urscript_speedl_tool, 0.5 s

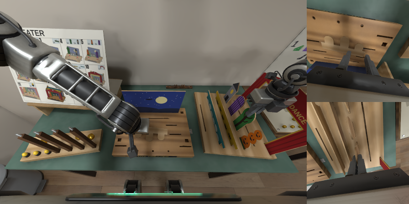R 403 398 249, 0 100 0, 100 0 -9, 3. L -67 447 199, 2 97 26, -100 0 9, 42. Base. Head 0 52. Camera 532, 0 79 61, 100 0 0

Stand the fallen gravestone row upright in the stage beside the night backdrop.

speedl(in_tool([0.000, 0.000, 0.000, 0.00, 0.00, 0.00]), a=5) # right
rq_move(255) # right
speedl(in_tool([0.004, 0.000, 0.024, 0.00, 0.00, 0.02]), a=5) # left
rq_move(159) # left
set_base([0.000, 0.000, 0.000])
set_head([0.00, 0.00])
